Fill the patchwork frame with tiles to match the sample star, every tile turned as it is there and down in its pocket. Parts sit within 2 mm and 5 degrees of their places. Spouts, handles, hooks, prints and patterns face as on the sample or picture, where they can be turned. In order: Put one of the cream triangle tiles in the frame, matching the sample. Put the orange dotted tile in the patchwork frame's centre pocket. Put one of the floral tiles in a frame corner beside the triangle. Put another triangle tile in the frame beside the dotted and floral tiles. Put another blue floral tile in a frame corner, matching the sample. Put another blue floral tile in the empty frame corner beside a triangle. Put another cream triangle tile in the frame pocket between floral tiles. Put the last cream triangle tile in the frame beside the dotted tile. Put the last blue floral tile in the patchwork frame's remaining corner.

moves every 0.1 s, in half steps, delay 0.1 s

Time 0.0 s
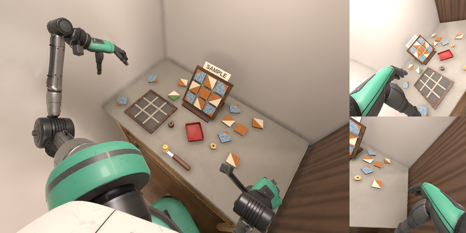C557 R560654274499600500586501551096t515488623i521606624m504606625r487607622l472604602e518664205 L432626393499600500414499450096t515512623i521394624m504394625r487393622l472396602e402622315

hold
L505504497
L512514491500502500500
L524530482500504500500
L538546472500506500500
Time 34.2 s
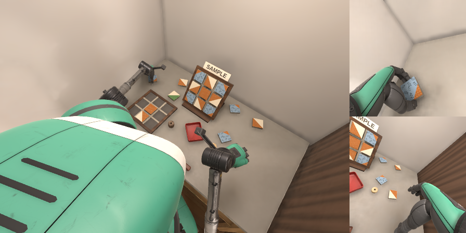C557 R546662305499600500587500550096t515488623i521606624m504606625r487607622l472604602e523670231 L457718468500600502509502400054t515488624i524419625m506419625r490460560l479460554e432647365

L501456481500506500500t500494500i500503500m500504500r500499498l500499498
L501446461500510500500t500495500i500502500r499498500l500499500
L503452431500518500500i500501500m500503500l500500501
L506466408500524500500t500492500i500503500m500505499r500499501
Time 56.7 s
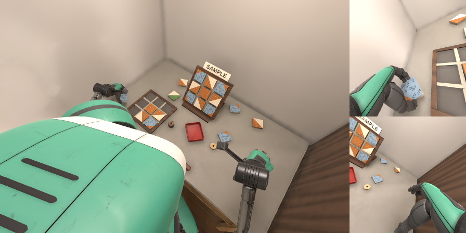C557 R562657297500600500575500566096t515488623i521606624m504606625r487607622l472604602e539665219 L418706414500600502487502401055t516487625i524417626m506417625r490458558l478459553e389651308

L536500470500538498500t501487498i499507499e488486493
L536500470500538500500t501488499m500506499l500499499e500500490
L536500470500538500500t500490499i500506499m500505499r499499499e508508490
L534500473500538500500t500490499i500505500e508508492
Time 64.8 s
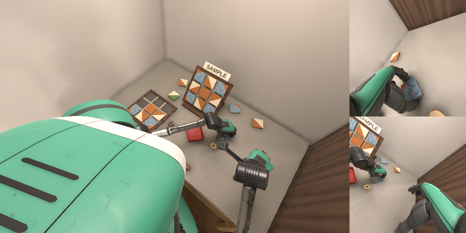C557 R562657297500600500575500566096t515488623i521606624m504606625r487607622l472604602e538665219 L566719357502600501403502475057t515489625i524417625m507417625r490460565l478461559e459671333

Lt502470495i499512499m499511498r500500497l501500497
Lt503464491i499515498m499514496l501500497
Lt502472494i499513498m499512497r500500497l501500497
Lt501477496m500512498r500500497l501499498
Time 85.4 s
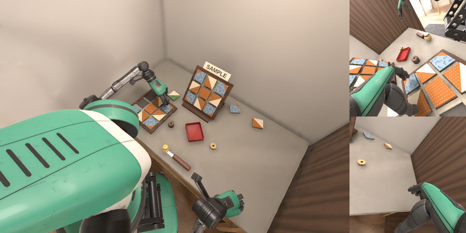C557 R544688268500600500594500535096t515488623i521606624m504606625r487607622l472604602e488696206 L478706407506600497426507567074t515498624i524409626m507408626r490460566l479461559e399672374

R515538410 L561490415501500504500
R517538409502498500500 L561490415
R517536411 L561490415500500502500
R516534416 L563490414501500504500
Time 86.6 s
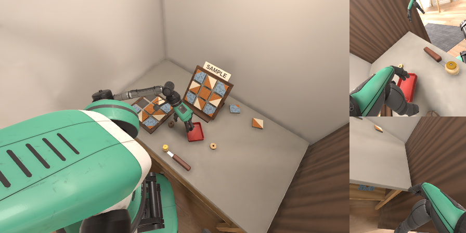C557 R550702234500600500594500535096t515488623i521606624m504606625r487607622l472604602e465693184 L508702366500600500426500567074t515498624i524409626m507408626r490460566l479461559e411671384

L500500500
hold
hold
B500500504
B500500512
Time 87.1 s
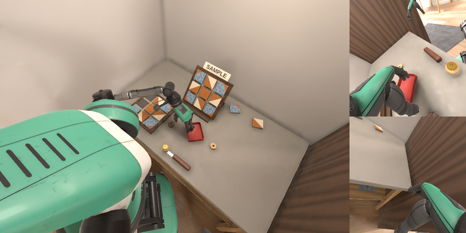C557 R550702234500600500593500536096t515488623i521606624m504606625r487607622l472604602e466693185 L507702366500600500426500567074t515498624i524409626m507408626r490460566l479461559e410671384

B500499521
B501498529
B501498536
B501498544
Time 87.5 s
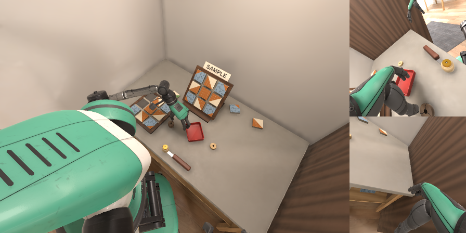C557 R553702242500600500590500543096t515488623i521606624m504606625r487607622l472604602e473693186 L500702371500600500421500561074t515498624i524409626m507408626r490460566l479461559e402671380

B501497552
B501497559
B502497564
B502496569
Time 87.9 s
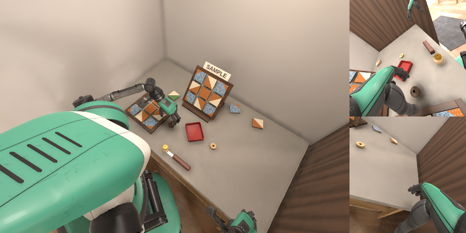C557 R557702260500600500582500557096t515488623i521606624m504606625r487607622l472604602e488693192 L484702378500600500412500547074t515498624i524409626m507408626r490460566l479461559e386671371

B502496575
B502496579
B502496582
B502495584
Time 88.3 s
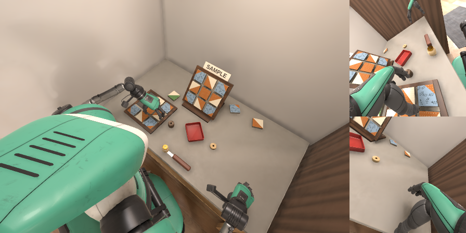C557 R559702285500600500567500574096t515488623i521606624m504606625r487607622l472604602e507693203 L461702384500600499403500526074t515498624i524409626m507408626r490460566l479461559e367671355

B502495586
B502496586
B502496586
B502496584
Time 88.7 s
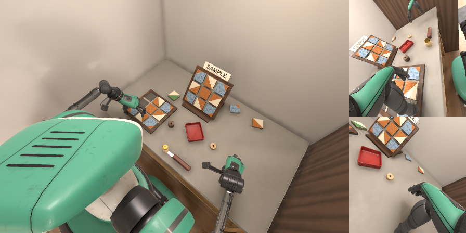C557 R554702313500600500546500589096t515488623i521606624m504606625r487607622l472604602e524693220 L434702384500600499400500501074t515498624i524409626m507408626r490460566l479461559e351671332

B502495582
B502496580
B502496576
B502496571
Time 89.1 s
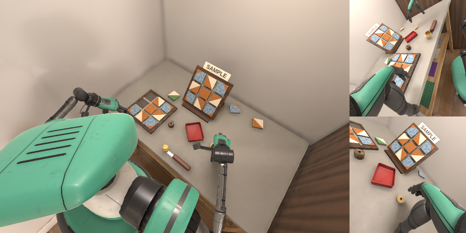C557 R543702337500600500524500597096t515488623i521606624m504606625r487607622l472604602e536693240 L411702378500600500403500478074t515498624i524409626m507408626r490460566l479461559e341671308

B501496566
B501497561
B501498554
B501498547
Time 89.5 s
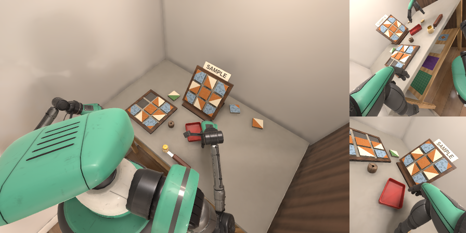C557 R531702353500600500507500600096t515488623i521606624m504606625r487607622l472604602e541693256 L393702369500600500408500460074t515498624i524409626m507408626r490460566l479461559e337671288

B501498539
B501498531
B501499523
B500499514
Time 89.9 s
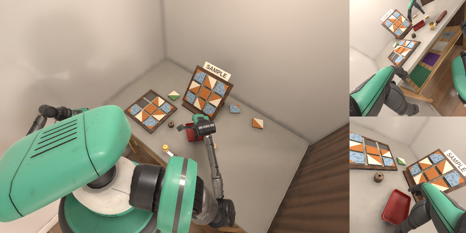C557 R524702361500600500497500600096t515488623i521606624m504606625r487607622l472604602e543693265 L385702364500600500412500452074t515498624i524409626m507408626r490460566l479461559e337671278

B500499506
hold
hold
hold
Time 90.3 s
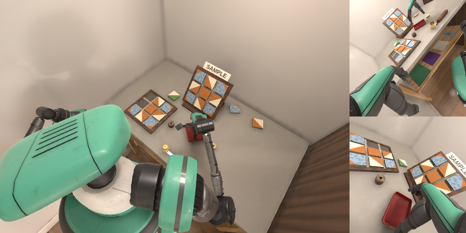C557 R523702361500600500496500600096t515488623i521606624m504606625r487607622l472604602e543693266 L384702363500600500413500451074t515498624i524409626m507408626r490460566l479461559e337671277

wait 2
Rr500499500
Ri501500500m501500500r500480501l501492504
Ri502500500m502500500r501448487l503463506
Ri502500500r502439457l507439486
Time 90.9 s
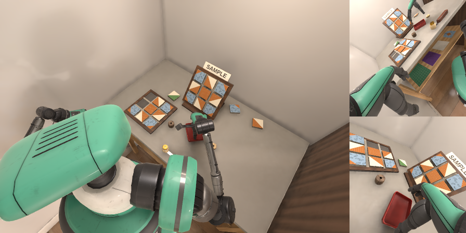C557 R523702361500600500496500600096t515488623i522605624m505606625r488592623l473598605e543693266 L384702363500600499413500451074t515498624i524409626m507408626r490460566l479461559e337671277

Rr502461448l506449460
Rr502488463l504476457
Rr501499489l500497473
Rr500500498l500501490
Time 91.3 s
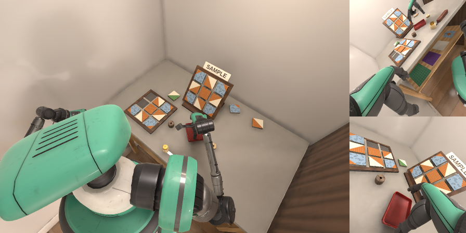C557 R523702361500600500496500600096t515488623i523606624m506606625r490540569l479538567e543693266 L384702363500600499413500451074t515498624i524409626m507408626r490460566l479461559e337671277

R502500500t500502501i500494501m500497500r500500497l500501496
R513500503500502500500t500508501i500489501m500492500
R530500505t500511501i500488500m500488500
R556500511500504500500t500507501i501495500m500489500
